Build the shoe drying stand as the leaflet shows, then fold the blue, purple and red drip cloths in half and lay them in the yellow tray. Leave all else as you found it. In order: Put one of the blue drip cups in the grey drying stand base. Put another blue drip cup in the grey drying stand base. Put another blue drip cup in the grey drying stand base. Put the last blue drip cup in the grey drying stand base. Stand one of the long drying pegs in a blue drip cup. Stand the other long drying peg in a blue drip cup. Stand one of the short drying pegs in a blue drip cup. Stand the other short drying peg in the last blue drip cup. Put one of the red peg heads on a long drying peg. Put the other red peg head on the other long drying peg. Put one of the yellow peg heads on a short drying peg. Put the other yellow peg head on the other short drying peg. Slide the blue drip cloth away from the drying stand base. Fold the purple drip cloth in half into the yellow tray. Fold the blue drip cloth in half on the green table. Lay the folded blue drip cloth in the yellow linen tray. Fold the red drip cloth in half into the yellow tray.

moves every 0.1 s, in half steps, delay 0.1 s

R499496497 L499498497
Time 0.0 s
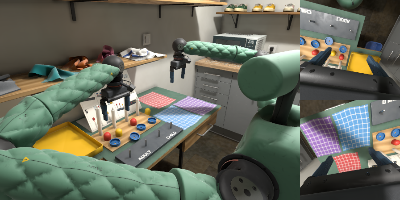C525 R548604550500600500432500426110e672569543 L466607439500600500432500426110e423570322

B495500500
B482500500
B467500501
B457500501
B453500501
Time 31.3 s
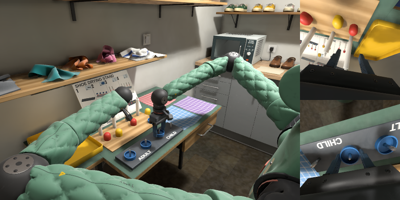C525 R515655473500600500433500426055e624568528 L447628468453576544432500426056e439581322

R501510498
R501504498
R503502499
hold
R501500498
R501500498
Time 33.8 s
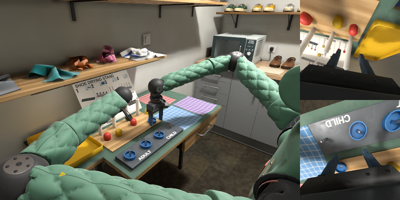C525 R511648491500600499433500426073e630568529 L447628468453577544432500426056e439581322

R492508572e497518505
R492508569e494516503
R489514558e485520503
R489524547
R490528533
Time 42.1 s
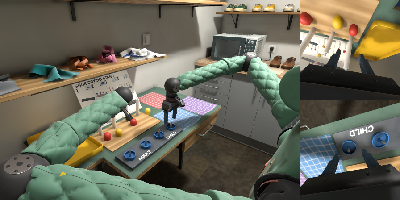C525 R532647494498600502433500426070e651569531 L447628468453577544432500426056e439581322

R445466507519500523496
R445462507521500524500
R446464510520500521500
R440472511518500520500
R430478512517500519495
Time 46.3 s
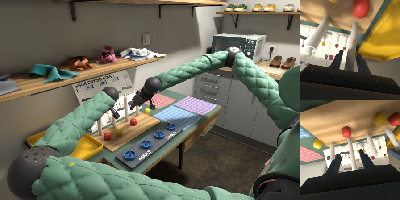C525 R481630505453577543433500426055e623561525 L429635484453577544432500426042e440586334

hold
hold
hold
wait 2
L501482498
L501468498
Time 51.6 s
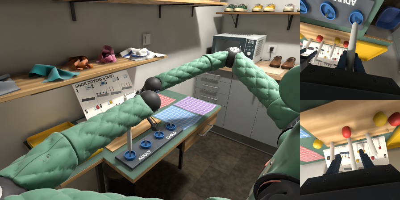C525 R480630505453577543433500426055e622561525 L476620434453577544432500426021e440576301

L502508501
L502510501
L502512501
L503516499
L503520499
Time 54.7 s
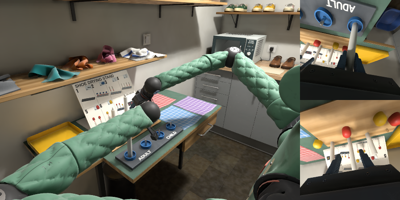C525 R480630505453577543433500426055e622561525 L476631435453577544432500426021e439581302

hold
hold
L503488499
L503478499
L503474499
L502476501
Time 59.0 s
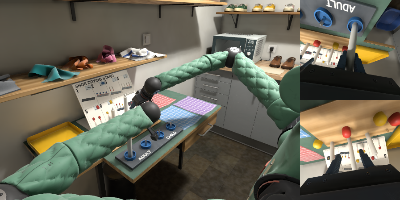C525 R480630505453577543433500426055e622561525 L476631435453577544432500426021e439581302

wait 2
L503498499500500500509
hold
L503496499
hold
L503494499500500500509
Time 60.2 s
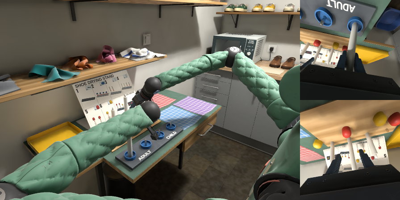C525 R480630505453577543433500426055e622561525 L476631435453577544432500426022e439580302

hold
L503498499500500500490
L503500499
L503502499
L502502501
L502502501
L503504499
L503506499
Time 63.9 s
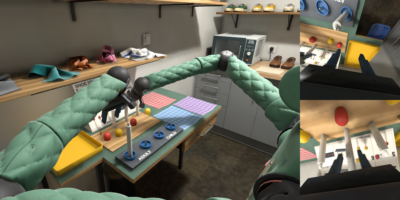C525 R466634518453577543433501426045e613566524 L458609433476594522432500427057e441573300

R490502513 L448528509480500479503e495512541
R492498509 L454526508481500482500
R492498509e478506494 L458522505482500483500
R494498506 L472514504487500487500
R498496503 L485508503492500493500
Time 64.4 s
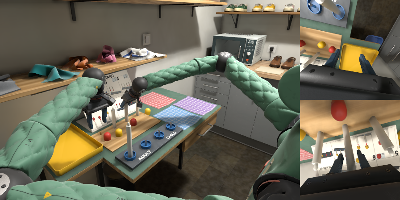C525 R463635521452577543433500426042e611567523 L444618435496600504432500426060e440576307

L495502501498500496500
hold
hold
hold
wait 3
L503496502
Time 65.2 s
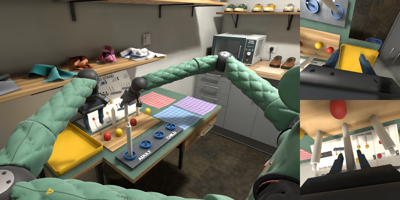C525 R462635522452577543433500426042e610567523 L441619436500600501432501426060e440577309

hold
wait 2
R503498499500500500460
R503498499500500500460
R503498499500500500460
R503496499500500500470
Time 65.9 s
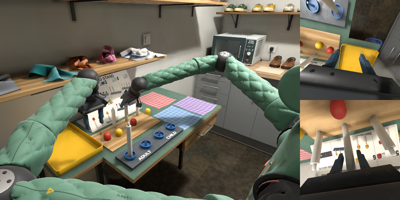C525 R462635522452577543433500426030e610567523 L441619436500600501432501426060e440577309

hold
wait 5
R503494502
R503490502
R503484499
R503478499
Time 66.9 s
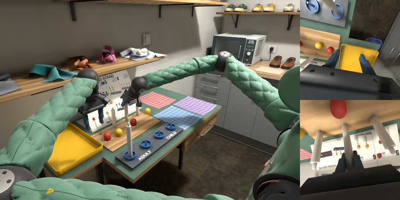C525 R462634522452577543433500426021e610566523 L441619436500600501432501426060e440577309

R503470499
R503464499
R506460494
R512458488
R517460475
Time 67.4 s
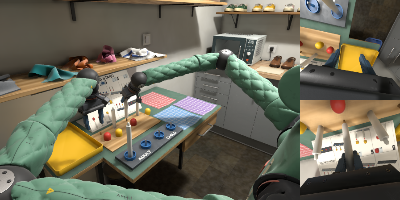C525 R462627521453577543433500426021e611563522 L441619436500600501432501426060e440577309

R525466461
R531474447
R534480439e500484493
R534490434
R534494430
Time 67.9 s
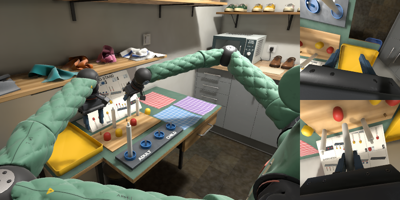C525 R469619509452577543433500426021e615557521 L441619436500600501432501426060e440577309

R536496431
R535496432
R533498431
R533498431e484490491
R533496431e484486488
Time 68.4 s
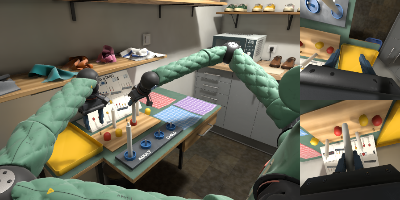C525 R477619490452577543433500426021e616553520 L441619436500600501432501426060e440577310

R533496431500500500500
R534498430
R534496430
R532496433
R532498438
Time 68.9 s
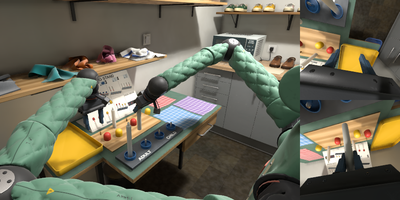C525 R485618473452576543433500426021e614548517 L441619436500600501432501426060e440577310

R529502447e479492488
R522504459
R518502469
R516502477
R512500484
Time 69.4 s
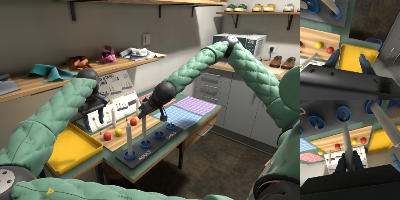C525 R492620458452577543433500426021e611545514 L441619436500600501432501426060e440577310

R508500491
hold
hold
hold
R503498499
R504502498
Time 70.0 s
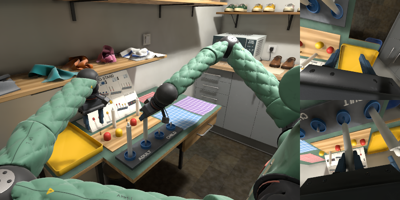C525 R494620455453577543433500426021e610545513 L441619436500600501432501426060e440577310

R504506498
R503510499
R504514500
R504516500
R503520499
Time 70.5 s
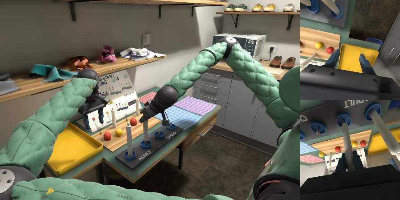C525 R494624455452576543433500426021e609546514 L441619436500600501432501426060e440577310

R503522499
R503524499
R503522499
R503516499
R503510499
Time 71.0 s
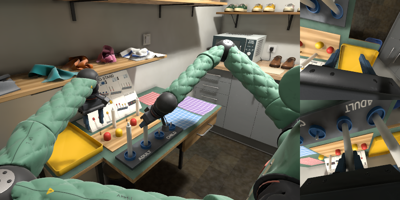C525 R494630455453576544433500426021e606550514 L441619436500600501432501426060e440577310

R503506499
R503504499
R503506499
R503510499
R503512499e490510501
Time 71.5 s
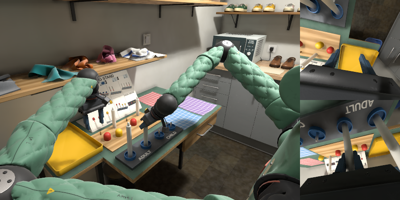C525 R494632455452576544433500426021e606551515 L441619436500600501432501426060e440577310

hold
hold
hold
hold
R502510501
R502506501
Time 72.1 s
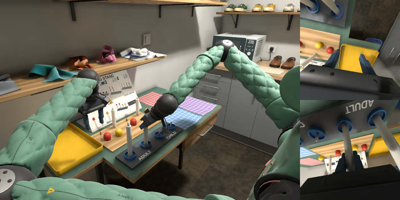C525 R494632455452576544433500426021e605550514 L441619436500600501432501426060e440577310

R503504499
R503500499
hold
hold
R503498499499500502509
hold
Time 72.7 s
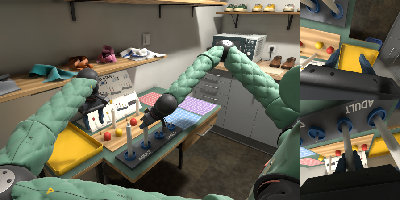C525 R494632455452576544433500426021e606550514 L441619436500600501432501426060e440577310

hold
R503496499498500499509
hold
R503494499500500500509
hold
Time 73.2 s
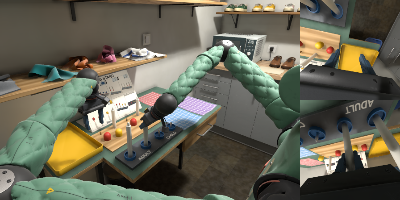C525 R494632455453577543433500426022e606550515 L441619436500600501432501426060e440577310

R504494500
hold
hold
hold
R503500499500500500490
R503502499
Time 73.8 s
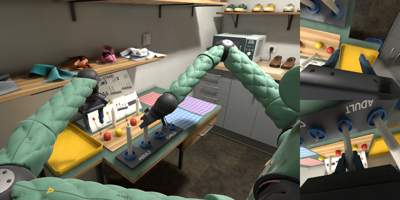C525 R494631455453577543433500426022e606550515 L441619436500600501432501426060e440577310

R502502501
R502500501
R502502501
R502504501
R502506501
R502508501
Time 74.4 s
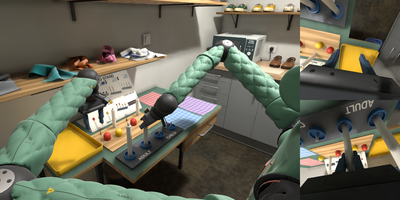C525 R494632455453577543433500426021e606550515 L441619436500600501432501426060e440577310

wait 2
R502504501
R502502501500500500525
R502500501
hold
R502498501
hold
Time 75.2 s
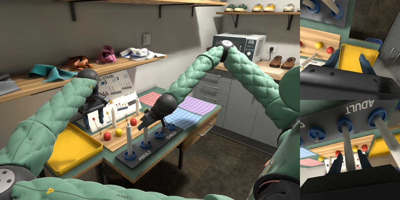C525 R494632455453577543433501426046e606551515 L441619436500600501432501426060e440577310

hold
hold
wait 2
R503494499
R503488499
R503478499
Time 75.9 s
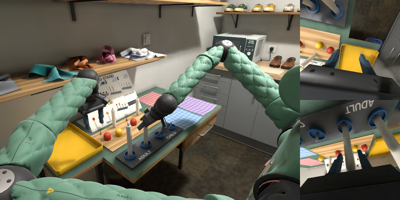C525 R494632455453577543433500426046e606550515 L441619436500600501432501426060e440577310

R505468499499500502503
R505458499
R505450499
R504442498e509476489
R504438498
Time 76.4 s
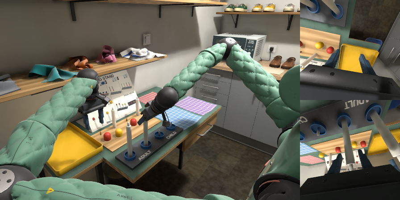C525 R494623455452577543433500426049e609547514 L441619436500600501432501426060e440577310

R504436498
R502440501
R484458523
R464476546
R452490558e487520506
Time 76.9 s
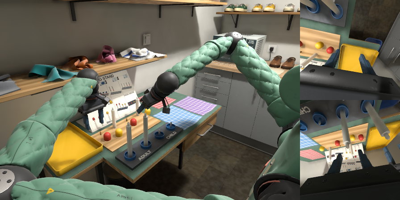C525 R493608456452576543433500426049e614540512 L441619436500600501432501426060e440577310

R449496558e482518503
R451502555
R451508552502500501500
R449514551
R447514555
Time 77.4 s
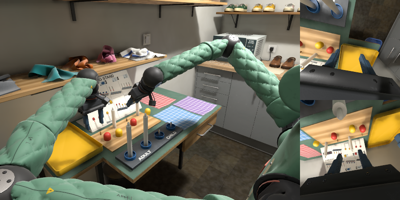C525 R479608472453577543433500426049e611544513 L441619436500600501432501426060e440577310

R448514553
R449518551
R462534538e465534500
R473554530e466538503
R478564522
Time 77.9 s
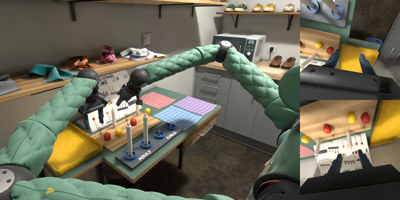C525 R464615486453577543433500426049e604552514 L441619436500600501432501426060e440577310

R479570520500500500497
R479570520
R481568521
R482562519
R481550521
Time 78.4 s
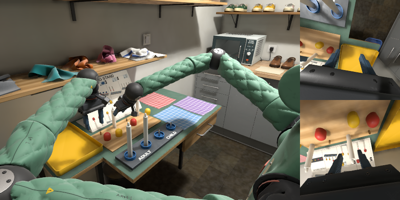C525 R457634492453577544433501426046e597562516 L441619436500600501432501426060e440577310

R481534521
R479518520499500502497
R479510520e475518492
R481510521e475518492
R482508519
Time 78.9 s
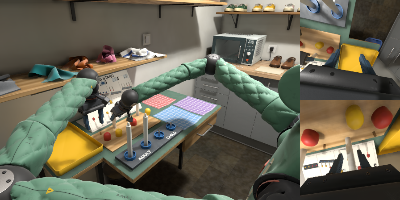C525 R451644498453577543432500426043e592568516 L441619436500600501432501426060e440577309

R484508519
R486506515
R489506510
R494502506
R498498503
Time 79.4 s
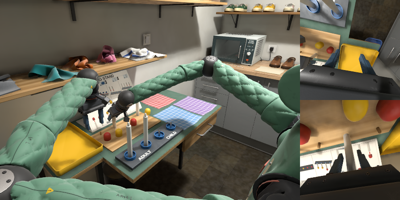C525 R446647502453577543432500426043e589571515 L441619436500600501432501426060e440577310

hold
hold
R503498502502500501460
R502498501502500501460
R503496499500500500466
